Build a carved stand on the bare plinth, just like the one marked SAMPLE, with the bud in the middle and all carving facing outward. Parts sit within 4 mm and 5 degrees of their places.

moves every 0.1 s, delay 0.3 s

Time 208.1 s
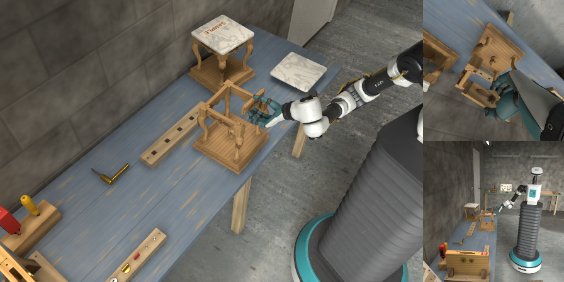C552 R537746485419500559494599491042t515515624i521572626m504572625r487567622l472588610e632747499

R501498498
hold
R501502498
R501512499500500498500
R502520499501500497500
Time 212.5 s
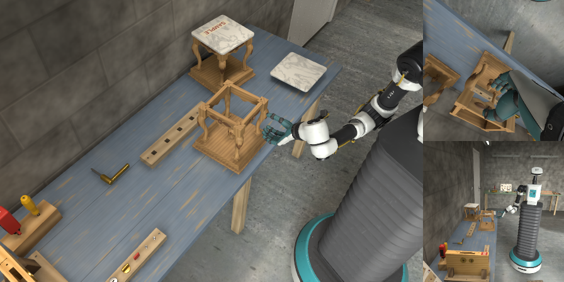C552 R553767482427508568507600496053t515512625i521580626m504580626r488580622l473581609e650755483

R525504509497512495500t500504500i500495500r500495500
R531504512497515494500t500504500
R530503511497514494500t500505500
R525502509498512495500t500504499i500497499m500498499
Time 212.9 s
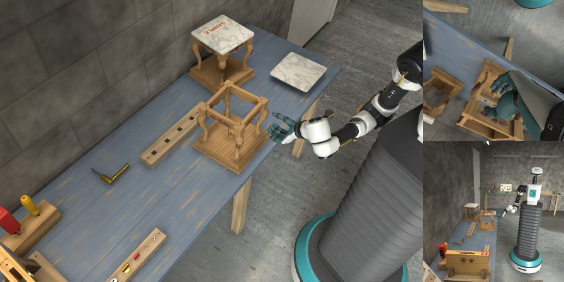C552 R561769485436514575511599491041t515517625i521574626m504573626r488574622l473575609e652755485

R516501505499508497500t500502500i500499500m500500499
hold
Ri500501500m500501500
hold
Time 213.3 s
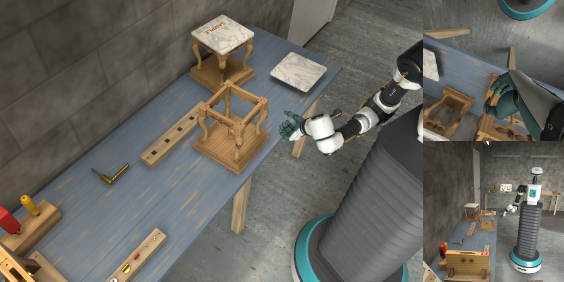C552 R573771491452521585517597485033t516523624i521570625m504571625r488572622l473574609e654754488

hold
B500499498
B501496490
B503490477
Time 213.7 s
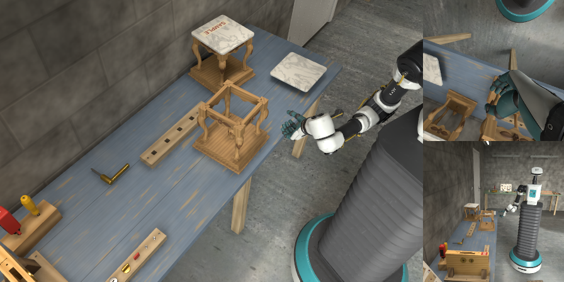C552 R574771491453522586517597485034t515522625i521571625m504571625r488572622l473574609e654754488

B506483463
B507478451
B508473441
B509469433
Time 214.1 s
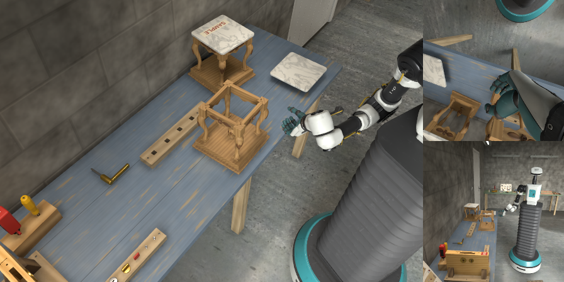C552 R575770500459521588516597484034t515522625i521571625m504571625r488572622l473574609e654753492

B509467427
B509467426
B508468429
B508469432
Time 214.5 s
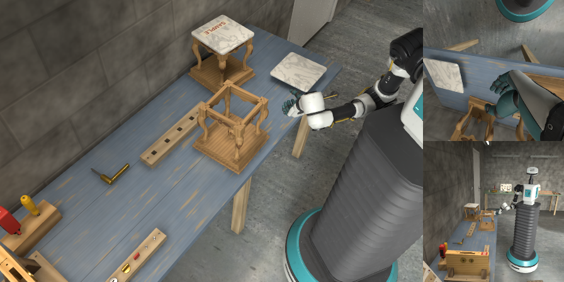C552 R582771528477522595512597481034t515522625i521571625m504571625r488572622l473574609e659753505

B508473440
B507478449
B505483462
B503489476
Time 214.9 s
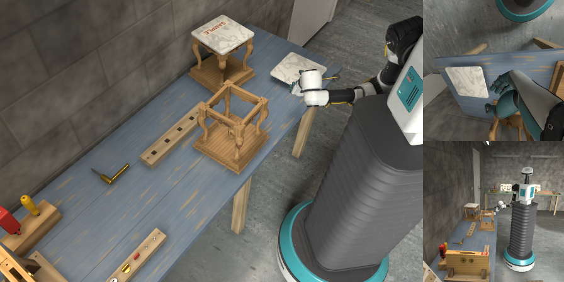C552 R595771554496522598508597479034t515522625i521571625m504571625r488572622l473574609e665754515

hold
hold
hold
hold
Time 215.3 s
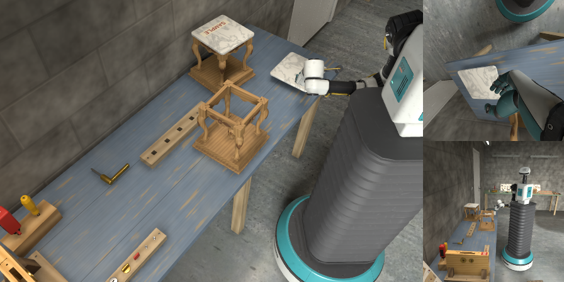C552 R602771563504522598506597478034t515522625i521571625m504571625r488572622l473574609e669754518

hold
hold
hold
hold
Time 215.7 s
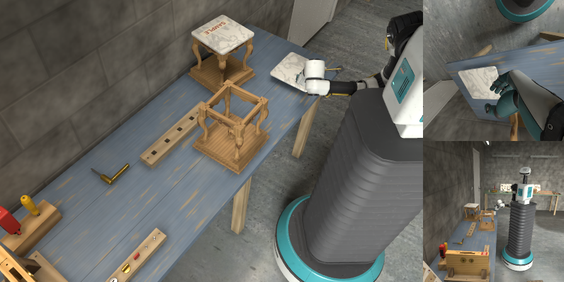C552 R602771562504522598506597478034t515522625i521571625m504571625r488572622l473574609e669754519

hold
R493509501499504501500
R486522504497509503500
R480531506495513504500
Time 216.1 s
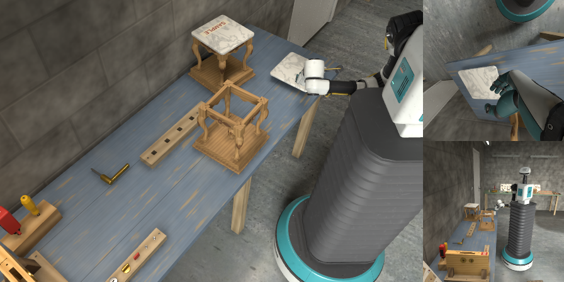C552 R602771563504522598507597478034t515522625i521571625m504571625r488572622l473574609e669754519

R478535507495516504500
R479535508495517504500
R483533508495518504500
R486529507495517504500
